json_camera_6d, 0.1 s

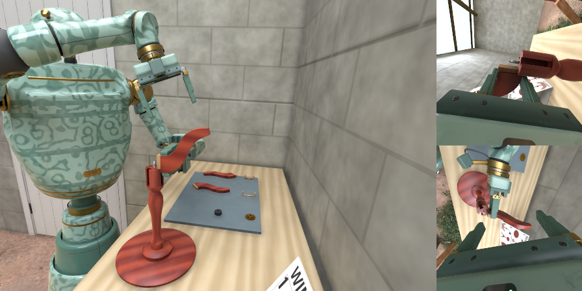R -124 -105 598, 35 93 13, 92 -37 17, 110. L -136 46 589, -21 24 -95, 3 97 24, 46. Base. Camera 505, 4 -96 -27
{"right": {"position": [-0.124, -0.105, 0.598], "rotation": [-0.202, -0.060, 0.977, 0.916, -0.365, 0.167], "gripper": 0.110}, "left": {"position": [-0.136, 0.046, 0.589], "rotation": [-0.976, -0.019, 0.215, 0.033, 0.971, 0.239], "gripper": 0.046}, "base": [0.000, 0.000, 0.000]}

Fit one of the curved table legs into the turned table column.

{"right": {"position": [-0.124, -0.106, 0.598], "rotation": [-0.202, -0.060, 0.977, 0.916, -0.365, 0.167], "gripper": 0.110}, "left": {"position": [-0.137, 0.051, 0.591], "rotation": [-0.976, -0.018, 0.216, 0.035, 0.970, 0.239], "gripper": 0.036}, "base": [0.000, 0.000, 0.000]}
